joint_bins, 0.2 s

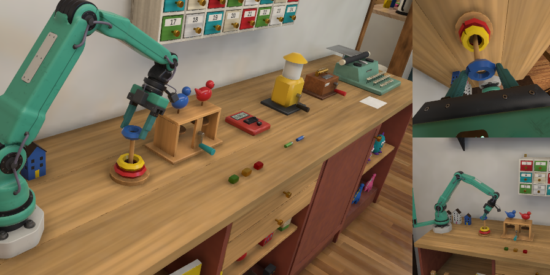R joints -47 30 91 87 0, 270 291 1039, -32 -35 -88, 73 -68 0, 65. Camera 300 -848 1636, 14 88 -46, 98 -7 16

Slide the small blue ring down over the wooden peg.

128 128 128 128 128 128
